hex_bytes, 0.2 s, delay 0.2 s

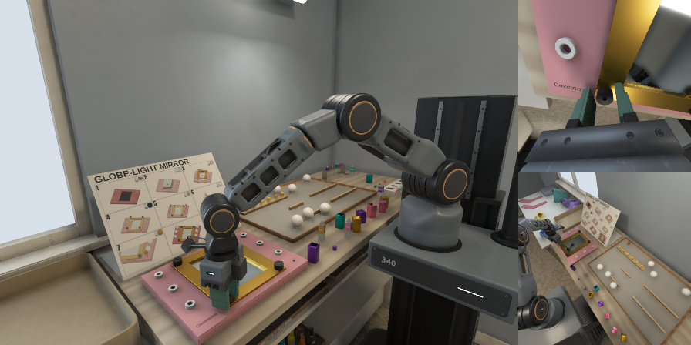R -85 403 501, 1 100 0, 37 0 93, 33. Base. Camera 450, -1 25 97, 100 3 0

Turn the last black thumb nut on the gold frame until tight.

8008008007FE7FD2F6A67800800800
